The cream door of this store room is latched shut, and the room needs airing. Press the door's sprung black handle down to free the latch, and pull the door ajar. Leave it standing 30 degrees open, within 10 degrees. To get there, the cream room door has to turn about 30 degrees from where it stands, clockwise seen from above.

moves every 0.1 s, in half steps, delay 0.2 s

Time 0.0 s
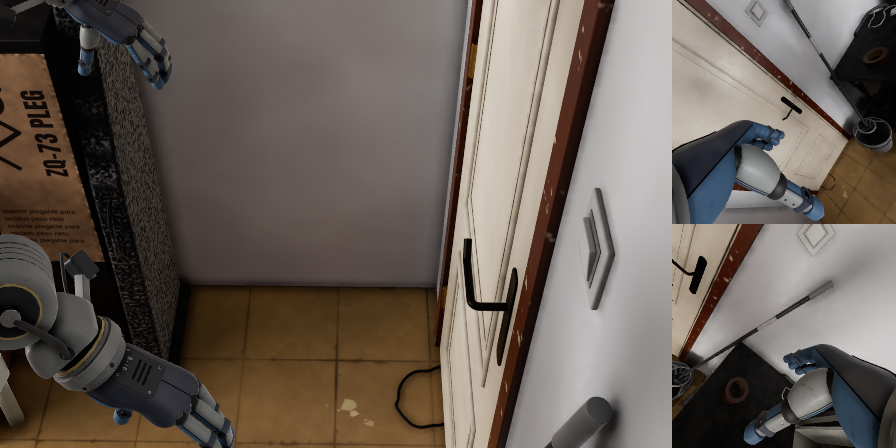C548 R461695365500600500597500477080t513490603i518589604m503590605r489590602e358625353 L431692488500600500403500523081t513510603i518411604m503411605r489410602e367625429

R497498500 L497498500
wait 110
Lt501500500i500499500
Lt517490502i501494498m500496500r500499500
Lt542465496i502486493m500488497r499493498
Lt550440481i504474483m500473491r498487494
Lt530424465i504476482m500468484r497477487
Lt496432462m500475484r497477484
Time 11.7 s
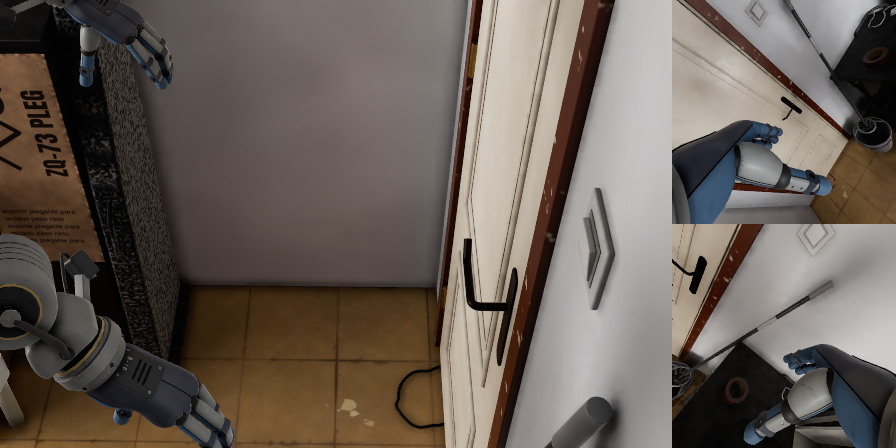C548 R461695365500600500597500477080t513490603i518589604m503590605r489590602e358625353 L431692488500600500403500523072t552482601i520397597m503398603r489403600e367625429

Li501493493
Lt486482489i500497497m500495495
Lt494495497i499506504m500502502
Lt499500501i498526511m501519512r500509507
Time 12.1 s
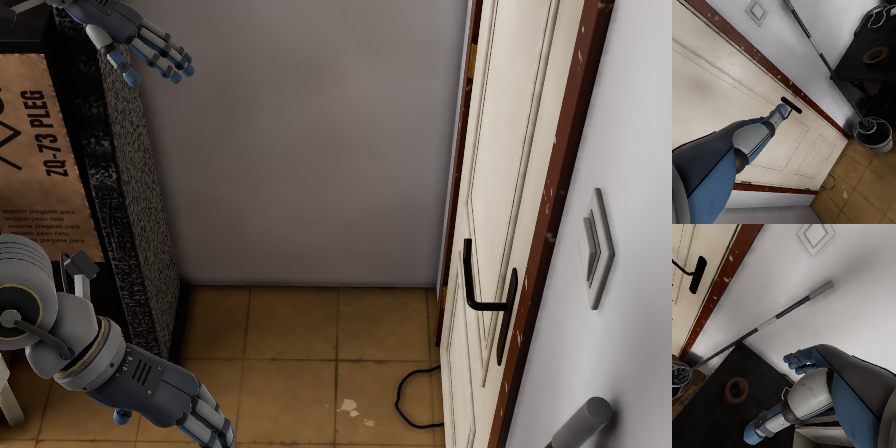C548 R461695365500600500597500477080t513490603i518589604m503590605r489590602e358625353 L431692488500600500403500523027t551416564i522382585m503373587r486381585e367625429

Lt502502502i498542507m501541513r502530512
Lt504504503i498539498m501549503r503544507
Lm500535496r502539499
Lt502502501i500509496m500516495r501525493
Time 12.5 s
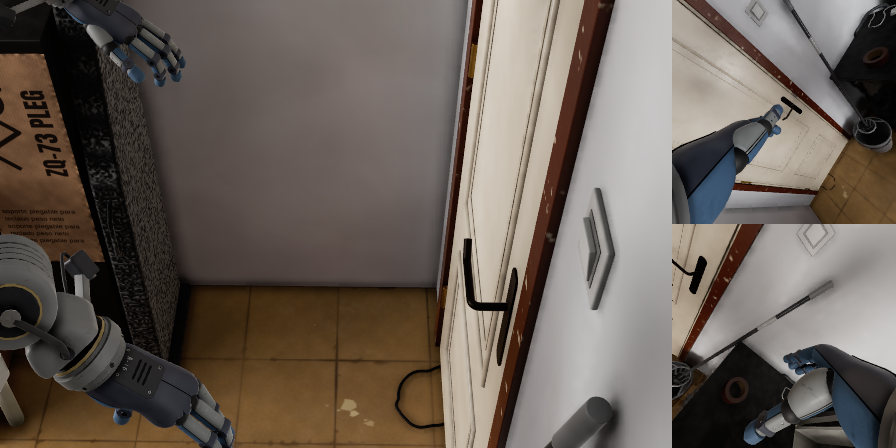C548 R461695365500600500597500477080t513490603i518589604m503590605r489590602e358625353 L431692488500600500403500523000t552417566i520422594m504411600r488409596e367625429

Li500504497m500506497
hold
hold
L506504497500500497500m500501499
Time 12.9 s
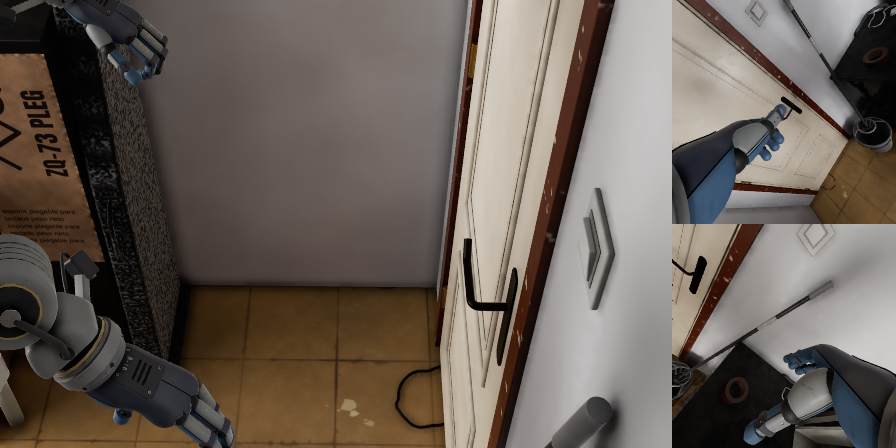C548 R461695365500600500597500477080t513490603i518589604m503590605r489590602e358625353 L431692488500600500403500523000t554419567i519432588m504428594r489434589e367625429

L516510493499498496500
L534522490496496493500
L551534484495496489500
L567544480495496486500
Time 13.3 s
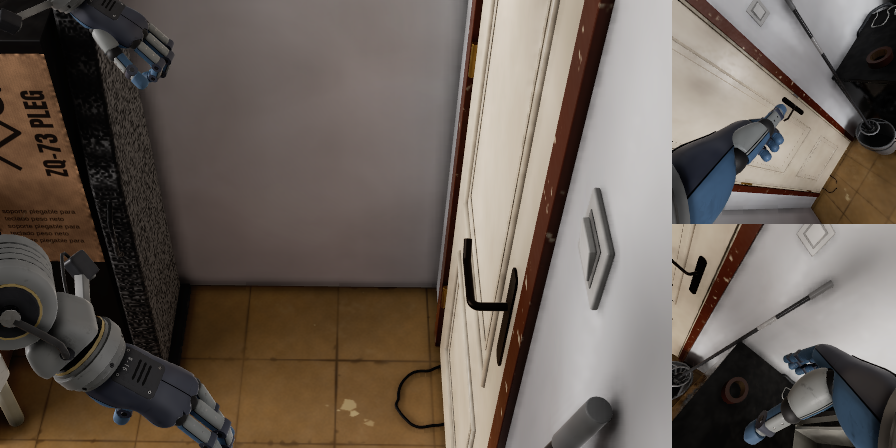C548 R461695364500600500597500477080t513490603i518589604m503590605r489590602e358625353 L435694486503600499402503521000t554419567i519432588m504429593r489434589e368626430

L577548479495494483500
L581550478495494483500
L581552475493494481500
L583552477493494481500
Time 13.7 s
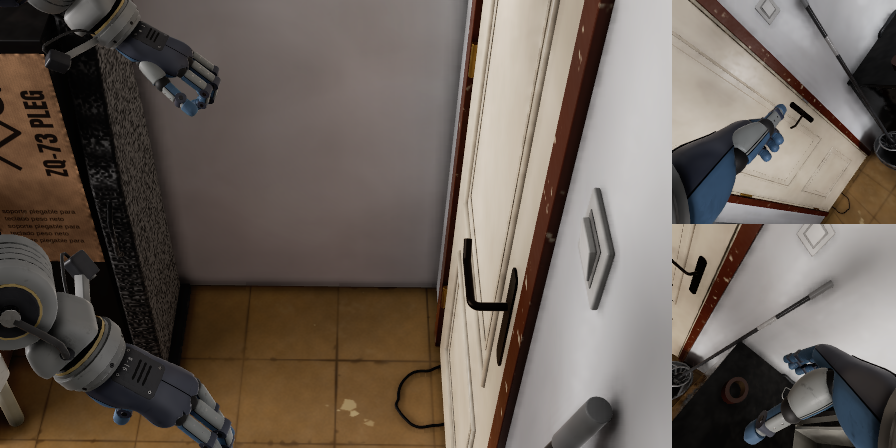C548 R461695365500600500597500477080t513490603i518589604m503590605r489590602e358625353 L452705482514599495403515517000t554419567i519432588m504429593r489434589e375628435

L581554478493494481500
L581554478493494481500
L580552479495492483500
L581552478495492483500
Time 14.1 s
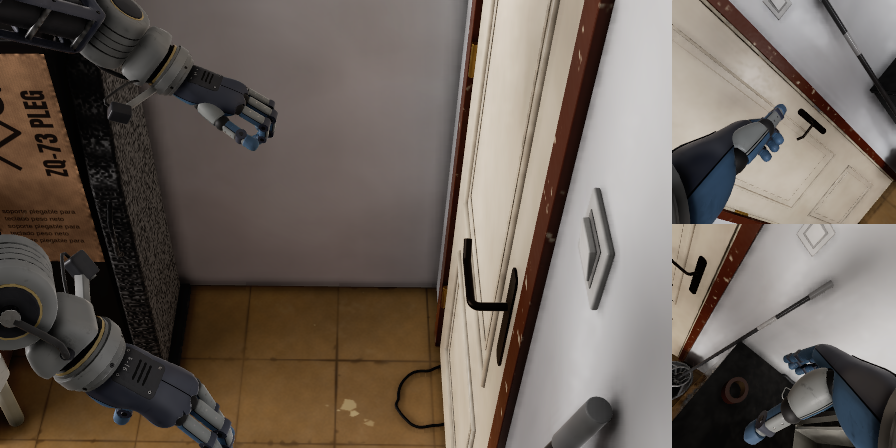C548 R461695365500600500597500477080t513490603i518589604m503590605r489590602e358625353 L471717477527596491405528512000t554419567i519432588m504429593r489434589e385633443

L581554478493494481500
L581554481493494481500
L583552479493494481500
L583554479493494481500
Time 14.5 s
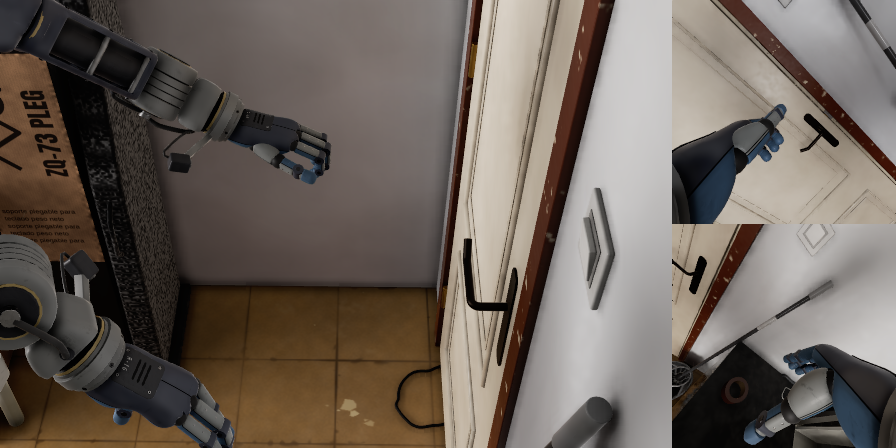C548 R461695365500600500597500477080t513490603i518589604m503590605r489590602e358625353 L489729472539591488409540505000t554419567i519432588m504429593r489434589e397641452

L581554481493494481500e569564529
L581556484493492481500e569570523
L581556484493492481500e569576514
L583556482495494483500e569582509
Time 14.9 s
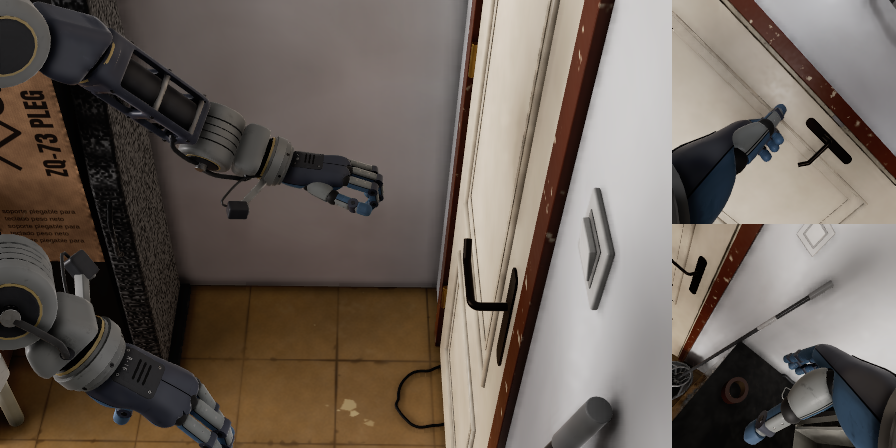C548 R461695365500600500597500477080t513490603i518589604m503590605r489590602e358625353 L508741468552584485415552499000t554419567i519432588m504429593r489434589e412655458

L582556485495494483500
L581558487493492481500
L577558488492492483500
L567550492493494484500
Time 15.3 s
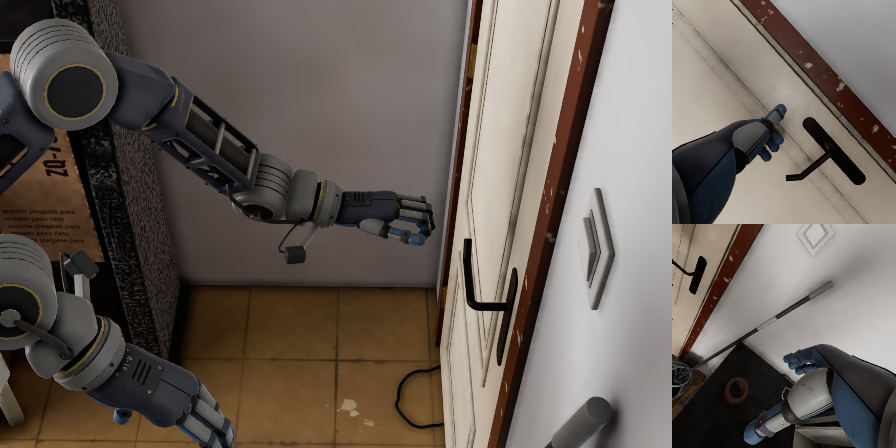C548 R461695365500600500597500477080t513490603i518589604m503590605r489590602e358625353 L527754465563576484422562492000t554419567i519432588m504429593r489434589e426674459

L552540494496496487500
L535526497497498491500e518554502
L520516498499498496500
L506506500500498497500
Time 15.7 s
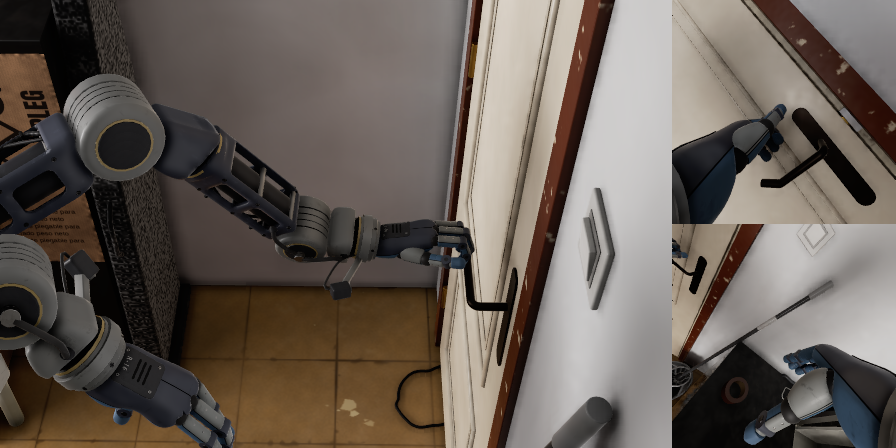C548 R461695365500600500597500477080t513490603i518589604m503590605r489590602e358625353 L539763463569570483428568487000t554419567i519432588m504429593r489434589e434690459

L501500499
hold
hold
hold
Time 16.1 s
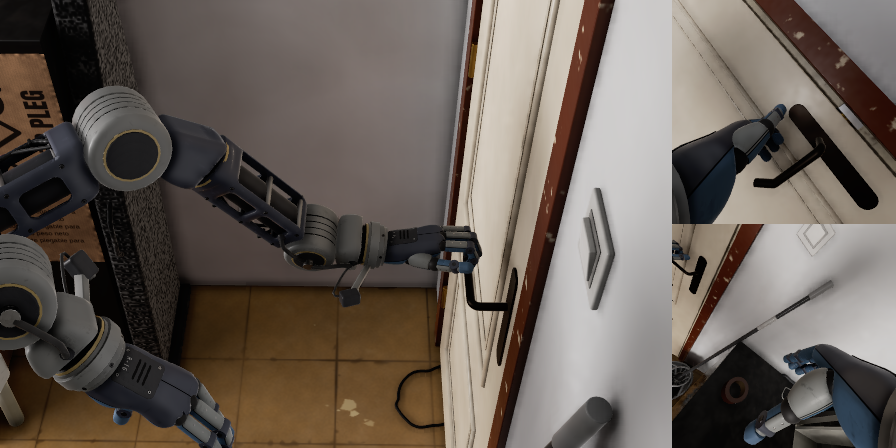C548 R461695365500600500597500477080t513490603i518589604m503590605r489590602e358625353 L541764463570569484429569487000t554419567i519432588m504429593r489434589e435692458

hold
L496496498
L496494498
hold
L497496500
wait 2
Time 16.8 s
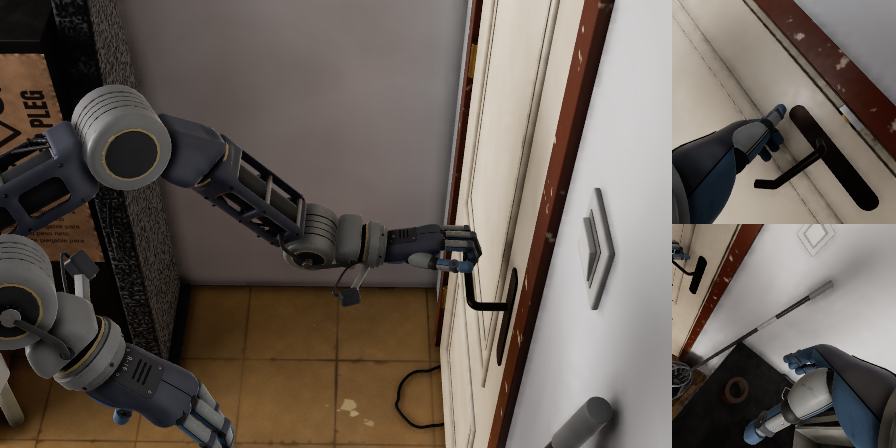C548 R461695365500600500597500477080t513490603i518589604m503590605r489590602e358625353 L541764463570569484429569487000t554419567i519432588m504429593r489434589e435691458

L504504502
L513512505
L521520502
L525526501
L517534498
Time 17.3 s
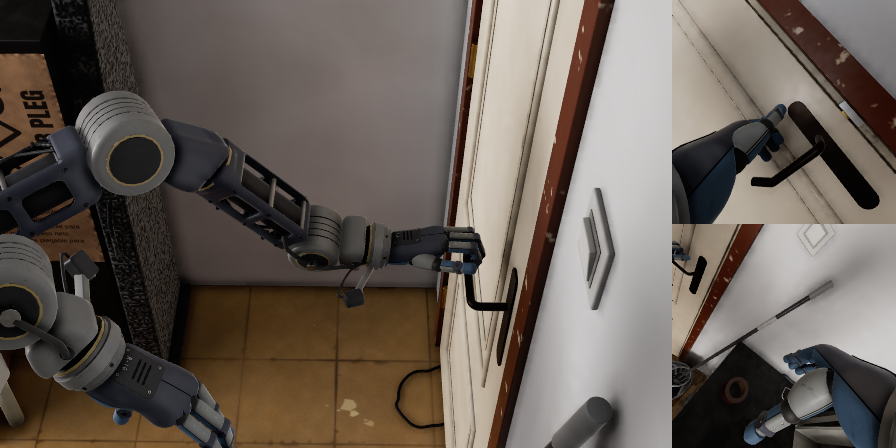C548 R461695365500600500597500477080t513490603i518589604m503590605r489590602e358625353 L543766464570569484429569487000t554419567i519432588m504429593r489434589e436696458

L503538500
L489538500
L483536500497500500500
L485528495486500500500
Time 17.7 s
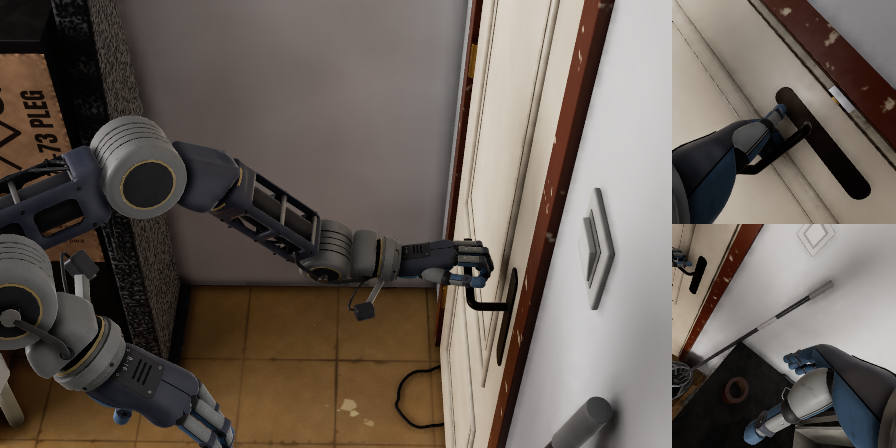C548 R461695365500600500597500477080t513490603i518589604m503590605r489590602e358625353 L545775464570569484429569487000t554419567i519432588m504429593r489434589e438704457

L489520491472500499500
L493516487465500501500
L496514484462500500500r500502499
L498512483462500500500
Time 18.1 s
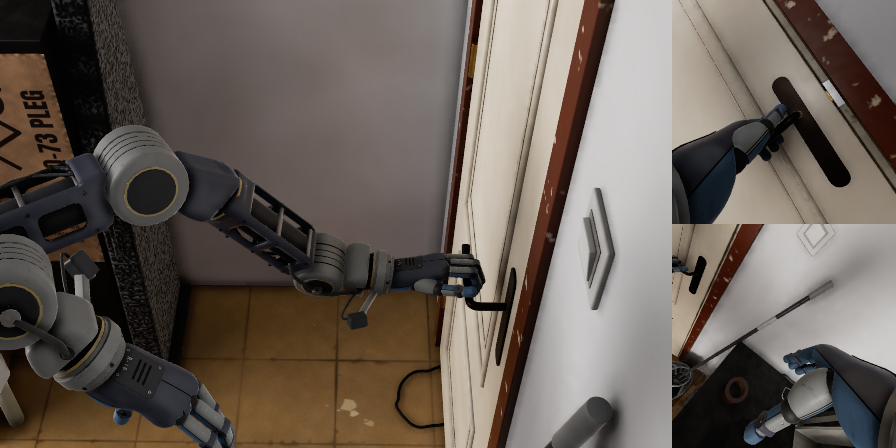C548 R461695365500600500597500477080t513490603i518589604m503590605r489590602e358625353 L543780462570566472429566475000t554419567i519432588m504429593r489433589e437709460

L496512484462500500500r501502499e493530515
L495510483463500502500r501502500
L496508484467500501500
L498504486475498499500r500503500
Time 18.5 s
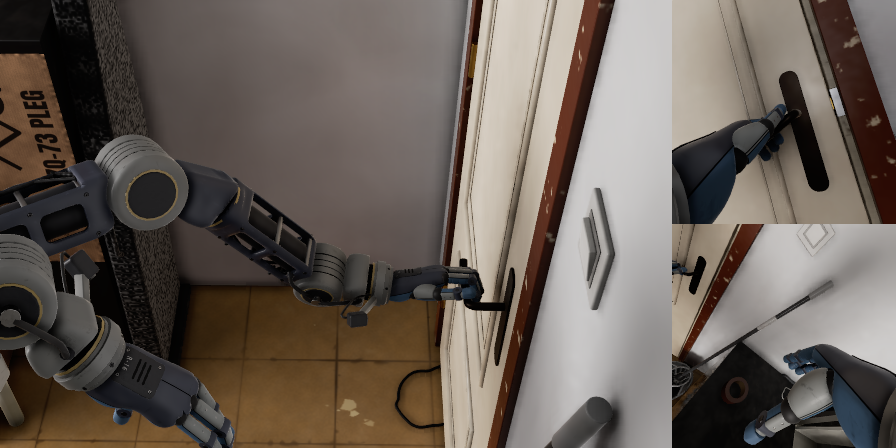C548 R461695365500600500597500477080t513490603i518589604m503590605r489590602e358625353 L543782458569556455428556458000t554419567i519432588m504429593r489433588e436715462

L497502489483498500500
L496502493
L496502496497500500500r500503500
hold
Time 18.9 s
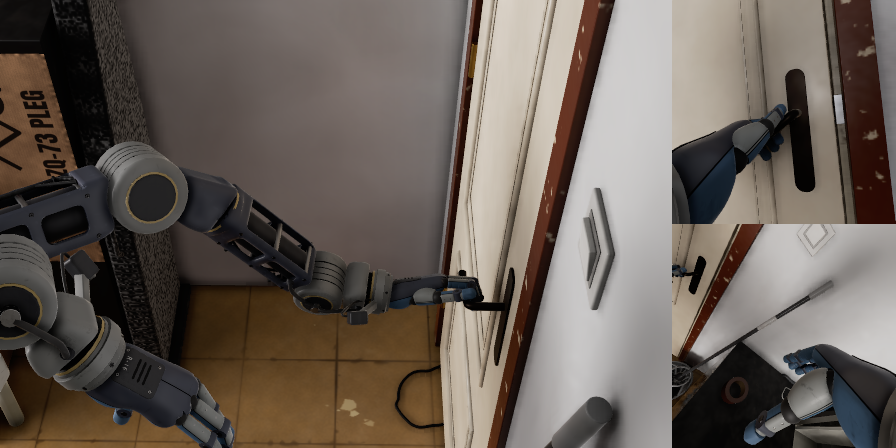C548 R461695365500600500597500477080t513490603i518589604m503590605r489590602e358625353 L543783456570550448428550451000t554419567i519432588m504429593r489433589e435717463

Lr500504500
hold
L493500498r499503500
L487500498500502500500
L475500499500504500500
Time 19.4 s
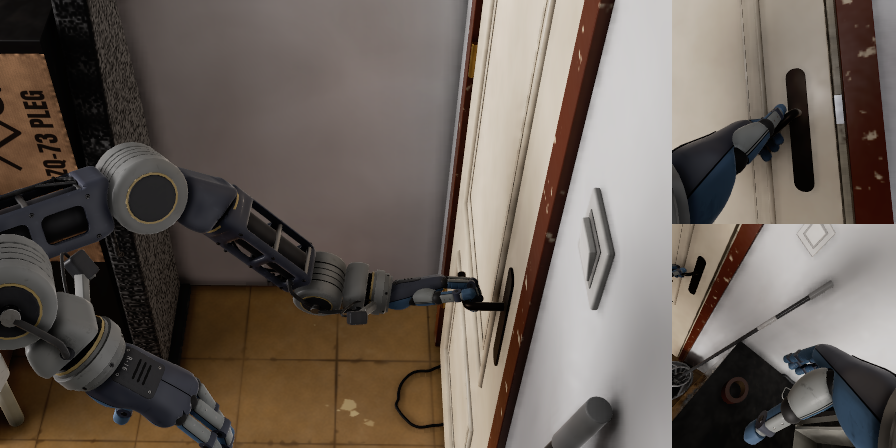C548 R461695365500600500597500477080t513490603i518589604m503590605r489590602e358625353 L543783456570549448428550451000t554419567i519432588m504429593r489434589e435717463

L463500502500506500500
L449500507500508500500
L438500510500512500500
L425500516506514500500
